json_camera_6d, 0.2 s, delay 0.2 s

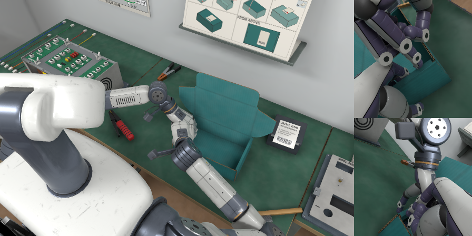R 3 76 1008, 0 32 95, -11 -94 32, 0, tips 21 44 80, 17 49 125, 6 44 75, -10 40 66, -22 38 59. L 23 78 1091, 5 64 77, -87 -35 35, 24, tips 15 -27 125, 22 -66 125, 4 -66 125, -12 -67 121, -27 -69 110. Base. Camera 913, -5 -64 -77
{"right": {"position": [0.003, 0.076, 1.008], "rotation": [-0.994, 0.102, -0.030, -0.106, -0.942, 0.317], "gripper": 0.000, "thumb": [0.021, 0.044, 0.080], "index": [0.017, 0.049, 0.125], "middle": [0.006, 0.044, 0.075], "ring": [-0.010, 0.040, 0.066], "little": [-0.022, 0.038, 0.059]}, "left": {"position": [0.023, 0.078, 1.091], "rotation": [-0.495, 0.684, -0.536, -0.867, -0.353, 0.351], "gripper": 0.024, "thumb": [0.015, -0.027, 0.125], "index": [0.022, -0.066, 0.125], "middle": [0.004, -0.066, 0.125], "ring": [-0.012, -0.067, 0.121], "little": [-0.027, -0.069, 0.110]}, "base": [0.000, 0.000, 0.000]}

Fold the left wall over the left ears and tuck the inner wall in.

{"right": {"position": [0.019, 0.064, 0.983], "rotation": [-0.994, 0.103, -0.025, -0.105, -0.933, 0.345], "gripper": 0.000, "thumb": [0.021, 0.044, 0.080], "index": [0.018, 0.046, 0.124], "middle": [0.006, 0.043, 0.075], "ring": [-0.010, 0.040, 0.066], "little": [-0.022, 0.038, 0.060]}, "left": {"position": [0.016, 0.072, 1.097], "rotation": [-0.495, 0.682, -0.539, -0.868, -0.353, 0.351], "gripper": 0.024, "thumb": [0.015, -0.027, 0.125], "index": [0.022, -0.066, 0.125], "middle": [0.004, -0.066, 0.125], "ring": [-0.012, -0.067, 0.121], "little": [-0.027, -0.069, 0.110]}, "base": [0.000, 0.000, 0.000]}
